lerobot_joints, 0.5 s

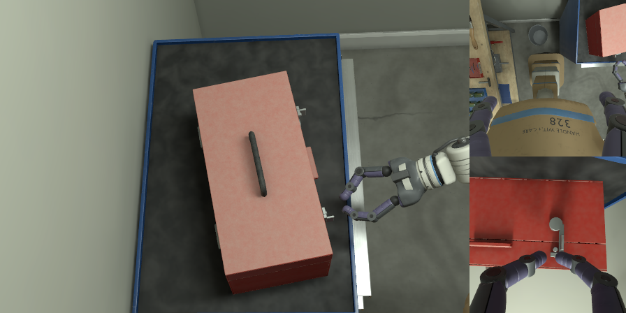R joints -57 14 46 136 -38 -3 -51, 253 -404 149, 89 15 -44, -17 99 0, 10, tips 0 -10 143, 0 17 145. L joints 157 -16 -131 51 33 104 -7, 280 -32 554, 0 0 -100, 0 -100 0, 126, tips 0 75 146, 0 -74 147. Torso joints 708. Camera 371 10 1284, 8 -41 -91, -100 -1 -8
{"right_j1.pos": -57.3, "right_j2.pos": 14.2, "right_j3.pos": 45.6, "right_j4.pos": 136.0, "right_j5.pos": -38.2, "right_j6.pos": -2.8, "right_j7.pos": -51.2, "right_grip.pos": 8, "right_thumb_x.pos": 0.0, "right_thumb_y.pos": -9.5, "right_thumb_z.pos": 142.8, "right_index_x.pos": 0.0, "right_index_y.pos": 17.4, "right_index_z.pos": 144.6, "left_j1.pos": 156.9, "left_j2.pos": -16.2, "left_j3.pos": -130.9, "left_j4.pos": 51.4, "left_j5.pos": 33.1, "left_j6.pos": 103.7, "left_j7.pos": -7.0, "left_grip.pos": 100, "left_thumb_x.pos": 0.0, "left_thumb_y.pos": 74.6, "left_thumb_z.pos": 146.0, "left_index_x.pos": 0.0, "left_index_y.pos": -74.1, "left_index_z.pos": 146.5, "t1.pos": 708.4}

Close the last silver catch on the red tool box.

{"right_j1.pos": -54.3, "right_j2.pos": 13.1, "right_j3.pos": 66.2, "right_j4.pos": 127.8, "right_j5.pos": -56.0, "right_j6.pos": 11.0, "right_j7.pos": -48.5, "right_grip.pos": 63, "right_thumb_x.pos": 0.0, "right_thumb_y.pos": -48.0, "right_thumb_z.pos": 145.9, "right_index_x.pos": 0.0, "right_index_y.pos": 48.1, "right_index_z.pos": 146.6, "left_j1.pos": 156.7, "left_j2.pos": -16.2, "left_j3.pos": -131.2, "left_j4.pos": 51.3, "left_j5.pos": 33.2, "left_j6.pos": 103.6, "left_j7.pos": -7.2, "left_grip.pos": 100, "left_thumb_x.pos": 0.0, "left_thumb_y.pos": 74.6, "left_thumb_z.pos": 146.0, "left_index_x.pos": 0.0, "left_index_y.pos": -74.1, "left_index_z.pos": 146.5, "t1.pos": 708.4}
